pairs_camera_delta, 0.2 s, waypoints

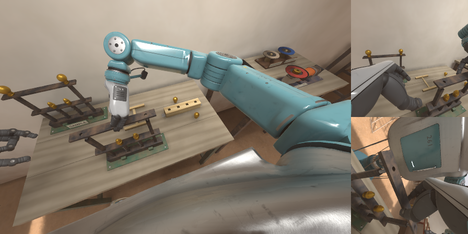R -201 22 389, -51 63 59, 34 77 -53, 14, tips 17 26 124, 17 65 125, 6 45 63. L -422 85 332, 66 17 73, 35 79 -50, 37, tips 15 -11 124, 15 -83 126, 6 -44 74. Base. Head -21 57. Camera 633, 0 -54 -84

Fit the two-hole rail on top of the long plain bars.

R: position x=+0 y=+1 z=-1 rotation rx=+0.5 ry=-0.7 rz=-0.2 grip=-14 thumb thumb_x=+2 thumb_y=+23 thumb_z=-7 index index_x=+2 index_y=-23 index_z=-9 middle middle_x=+0 middle_y=+0 middle_z=+0 | L: position x=+0 y=+0 z=+0 rotation rx=-0.1 ry=+0.1 rz=+0.0 grip=-1 thumb thumb_x=-1 thumb_y=+0 thumb_z=+0 index index_x=+0 index_y=+0 index_z=+0 middle middle_x=+0 middle_y=+0 middle_z=+0 | base forward=+0 left=+0 turn_left=+0.0 | head pan=+0.1 tilt=+0.0
